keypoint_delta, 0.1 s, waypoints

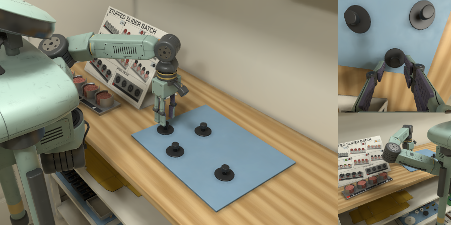R 5 691 1046, 0 100 0, -70 0 -71, 42. Base. Camera 757, 1 54 84, 100 -2 0

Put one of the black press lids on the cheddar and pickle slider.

R500520500500499500500499500 B500500500
